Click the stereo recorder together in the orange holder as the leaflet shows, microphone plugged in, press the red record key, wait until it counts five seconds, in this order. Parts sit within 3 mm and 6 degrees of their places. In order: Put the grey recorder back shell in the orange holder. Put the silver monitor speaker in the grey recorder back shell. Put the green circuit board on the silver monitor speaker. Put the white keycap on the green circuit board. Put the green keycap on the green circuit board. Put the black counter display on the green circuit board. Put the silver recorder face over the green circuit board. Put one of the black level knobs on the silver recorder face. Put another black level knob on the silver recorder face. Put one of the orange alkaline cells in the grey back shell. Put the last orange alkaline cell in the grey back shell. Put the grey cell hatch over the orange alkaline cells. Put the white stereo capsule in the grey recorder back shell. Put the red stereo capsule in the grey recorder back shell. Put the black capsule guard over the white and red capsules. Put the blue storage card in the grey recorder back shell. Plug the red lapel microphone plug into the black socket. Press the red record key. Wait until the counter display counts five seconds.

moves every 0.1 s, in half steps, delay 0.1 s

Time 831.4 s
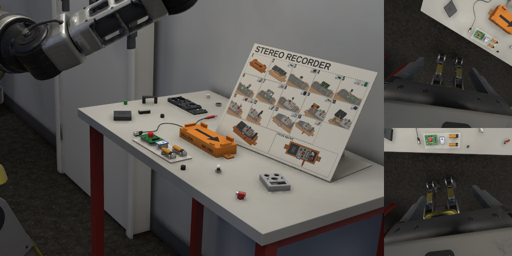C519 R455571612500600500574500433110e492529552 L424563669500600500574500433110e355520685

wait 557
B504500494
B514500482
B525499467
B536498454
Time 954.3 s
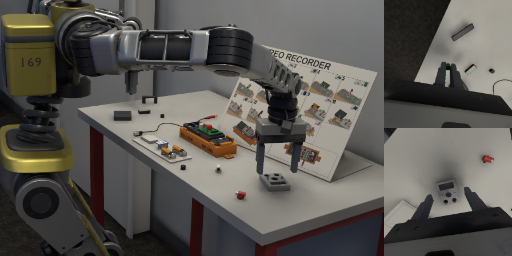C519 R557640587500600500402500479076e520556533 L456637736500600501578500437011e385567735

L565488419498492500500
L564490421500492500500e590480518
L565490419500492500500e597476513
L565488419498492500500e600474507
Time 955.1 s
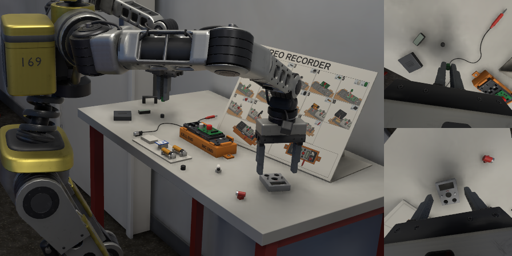C519 R557641587500600500402500479076e520556533 L484632701500600501585501447011e426559740

L565490419498492500500
L565492419500492500500e598488456
L564494421500492498500e591490451
L564494421500492498500e584494445
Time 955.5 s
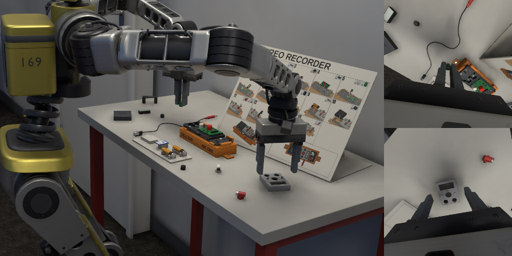C519 R557640587500600500402500479076e520556533 L500630680499600501589501454011e454556729

L560498424498492500500e577498442
L557500430498494500500
L546504442500496498500
L535508456500496498500
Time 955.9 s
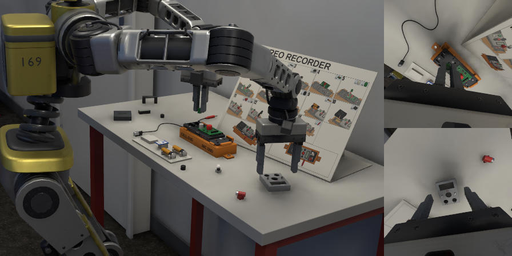C519 R557640587500600500402500479076e520556533 L512629666499600500591501458011e467556719

L523514474
L511516488498498500500
L503510496
L500504500
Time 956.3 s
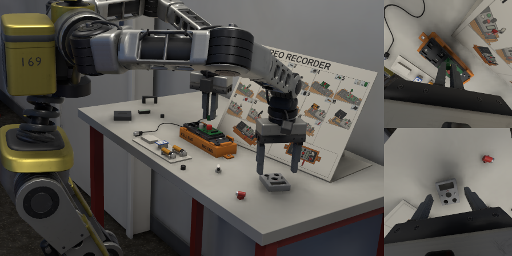C519 R557640587500600500402500479076e520556533 L517632659500600500592500460011e473558713

hold
hold
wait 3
L500502500
L500506502502498500500
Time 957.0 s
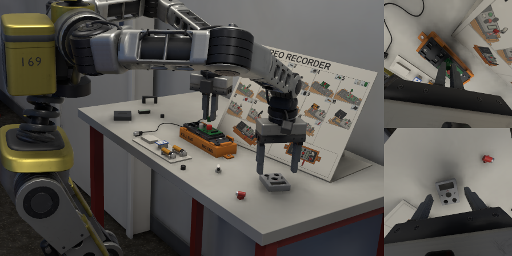C519 R557640587500600500402500479076e520556533 L517633659500600500592500460011e472558713

L500510502
L500512500
L500512500
L500510500
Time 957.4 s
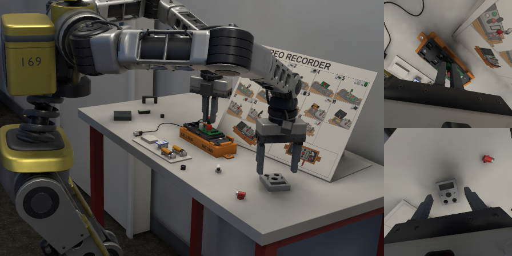C519 R557640587500600500402500479076e520556533 L517635659500600500592501461011e473559712

L500508500
L500508500
L500510500
L500514500
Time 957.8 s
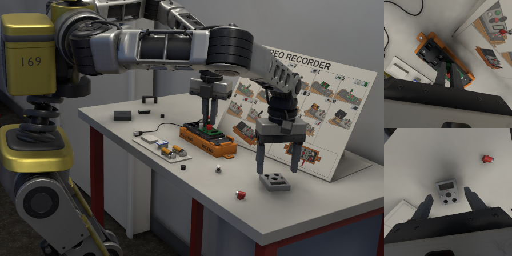C519 R557640587500600500402500479076e520556533 L517636659500600501592500461011e473560712

L500518500
L500522500
L500524502
L500520500
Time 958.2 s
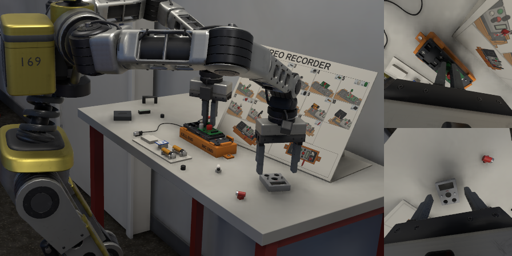C519 R557640587500600500402500479076e520556533 L517637659500600501592500461011e473561712

L500520502
L500518502
L500510502
L500502502
L500500502
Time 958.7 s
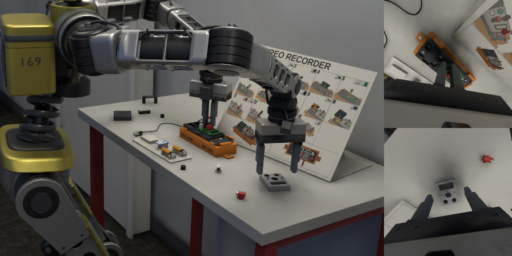C519 R557641587500600500402500479076e520556533 L517637659500600500592500461011e473561712

hold
hold
hold
L500500500500500500510
L500500500500500500506
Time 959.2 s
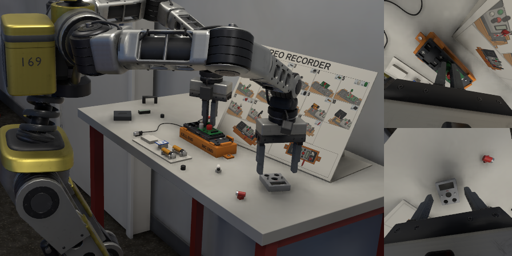C519 R557640587500600500402500479076e520556533 L517637659500600500592500461011e473561712

hold
hold
L500498500
L500488500
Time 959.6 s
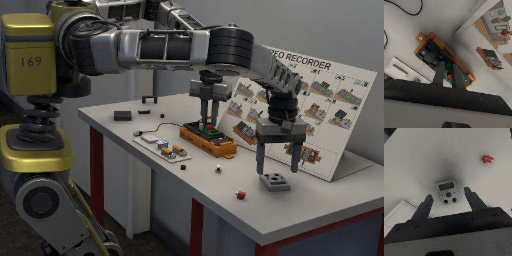C519 R557640587500600500402500479076e520556533 L517637659500600500592500461017e473561712

L498476502
L487470516500494500500
L473472535500484500540
L456482559500478500540
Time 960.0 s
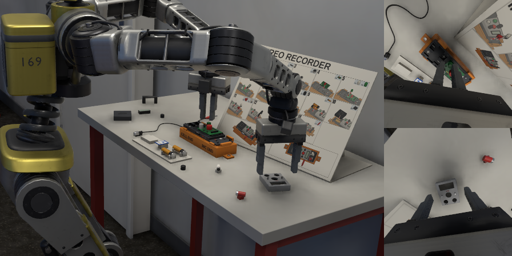C519 R557640587500600500402500479076e520556533 L515632662500600500593500464017e471558714

L440494576500474500540
L435502583500472500540e421492562
L432504585500470500540e414494556
L433506583500470500532
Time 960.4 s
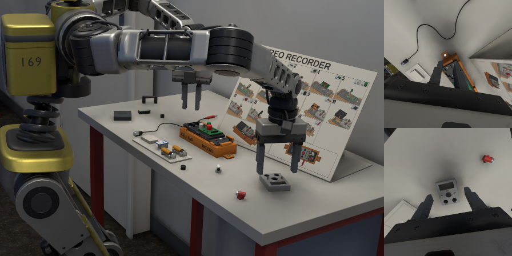C519 R557640587500600500402500479076e520556533 L500631681500600500599500487056e452556730

L432512585500472500500
L434516585502472502500
L435518583502472502500
L435520581500472500500
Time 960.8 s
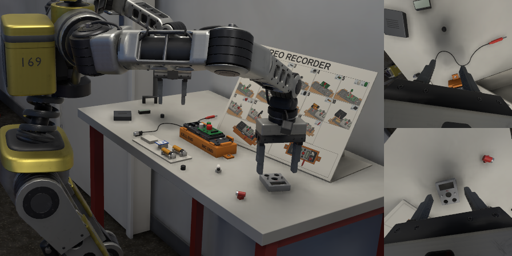C519 R557640587500600500402500479076e520556533 L486634699500600500600500509058e429559739

L435522581500470500500
L438522578502472502500
L443520572502476502500
L451518562500478500500
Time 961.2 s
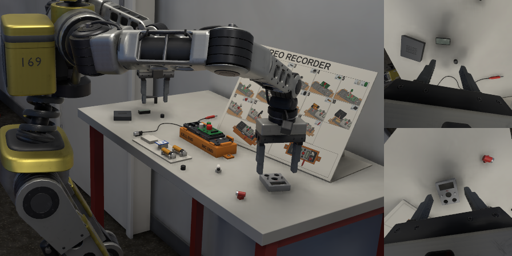C519 R557640587500600500402500479076e520556533 L473638714500600500596500527058e412563741

L460514549500482500500
L473510535500488500500
L485506524502492500500
L494502511
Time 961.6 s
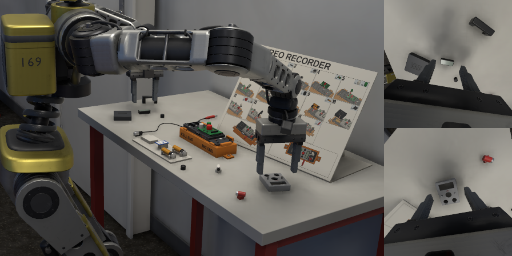C519 R557640587500600500402500479076e520556533 L465641725500600500592500539058e398565739

hold
hold
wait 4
L501508494
L502516490498500500500
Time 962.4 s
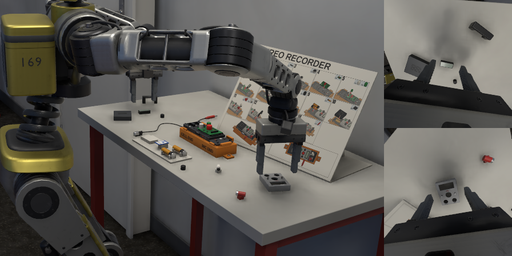C519 R557640587500600500402500479076e520556533 L465641725500600501592500540058e398565739

L504524489
L504528489
L502528492
L500524498
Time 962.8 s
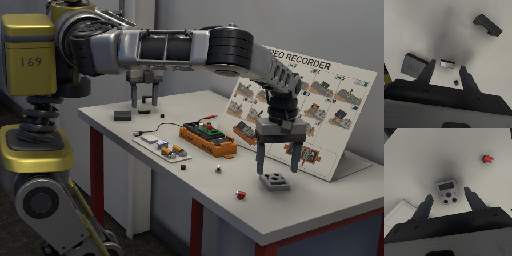C519 R557640587500600500402500479076e520556533 L466646723500600500592500540058e400566739

L500516500
L500510500
hold
hold
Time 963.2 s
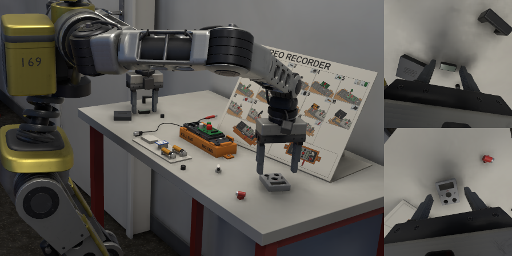C519 R557640587500600500402500479076e520556533 L466649722500600500592500540058e402566740

L500500500500500500470
hold
hold
hold
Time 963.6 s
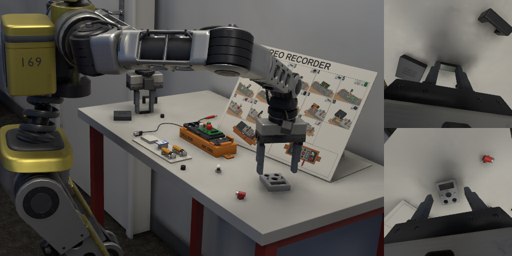C519 R557640587500600500402500479076e520556533 L466650722500600500592500540037e402566740

L500498500
L500488500
L500474498
L505458493500498500500
L514448482
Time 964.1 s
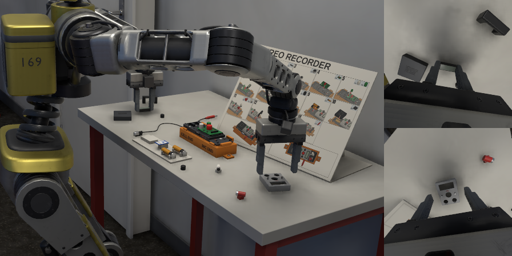C519 R557640587500600500402500479076e520556533 L466646722500600500592500540037e401566740

Re500502500 L533452456500496500500e540482506
L553462429500494500500e580474508
L563472417500494500500
L564480413500494500500
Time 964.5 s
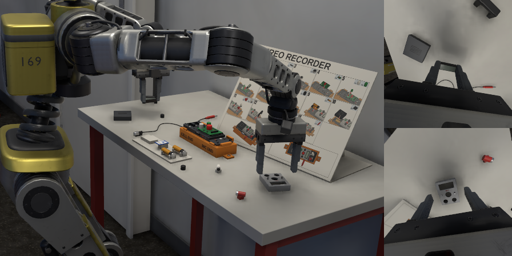C519 R557640587500600500402500479076e520556533 L473637713500600500590500543037e409562741

L562482412498494500500
L564482413498496500500
L564484413498496500500e608480468
L564486413500494500500
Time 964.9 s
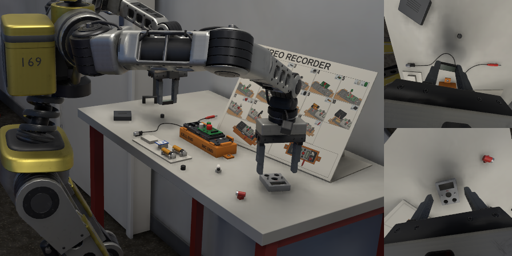C519 R557640587500600500402500479076e520556533 L489632691499600500589501546037e440557736

L564488413500494498500
L564492411498494498500
L564496411498494500500
L564498413500496500500e582500433
